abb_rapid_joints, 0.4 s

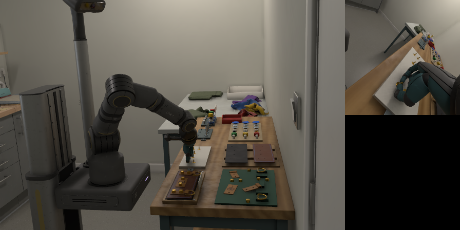R joints 58 42 83 130 -17 32 -59, 338 180 12, 0 -5 -100, -1 100 -5, 1, tips 15 29 90, 16 47 91, 6 38 54. Torso joints 524. Base. Camera 585 -1309 546, -19 96 -22, 98 19 -6
MoveAbsJ [57.8,41.6,82.6,130.3,-17.2,31.9,-58.7], vmax, fine, tool0;
g_MoveTo 0.6;
Set_thumb [15.4,28.9,90.4];
Set_index [16.2,46.7,91.0];
Set_middle [5.6,37.5,53.7];
Set_torso [524.4];
Set_base [0.0,0.0,0.0];

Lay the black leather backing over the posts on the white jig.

g_MoveTo 4.6;
Set_thumb [15.5,26.6,90.4];
Set_index [15.7,50.6,91.0];
Set_middle [5.5,37.3,59.1];
